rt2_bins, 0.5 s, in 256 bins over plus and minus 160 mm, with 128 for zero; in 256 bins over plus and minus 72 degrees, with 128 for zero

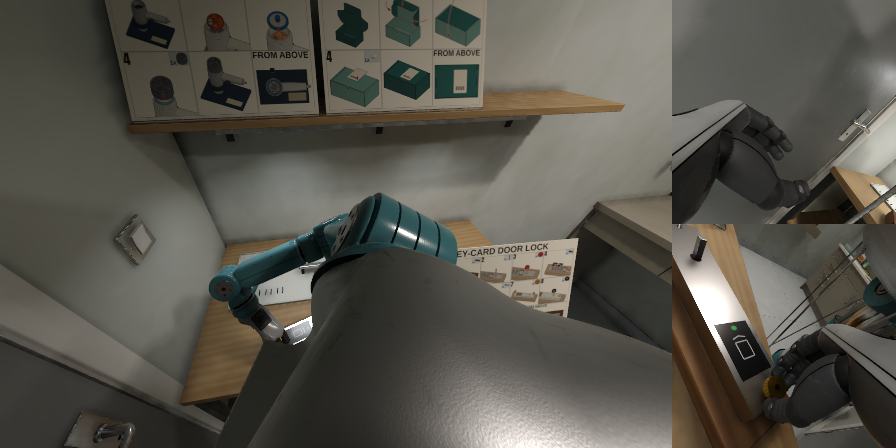R 267 -294 912, 0 0 -100, -91 41 0, 22, tips 15 28 124, 24 66 125, 6 64 125. L 117 267 950, 34 -92 -18, -94 -35 -1, 38, tips 15 -20 124, 21 -74 125, 4 -74 125. Base. Head -76 40. Camera 44 -82 1556, 19 -74 -65, -97 -25 0

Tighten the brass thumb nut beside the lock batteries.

0 128 128 128 128 128 32 247 129 137 125 127 126 127 128 126 127 128 128 128 128 128 128 152 128 128 128 128 128 128 128 128 128 128 128 128 128 128
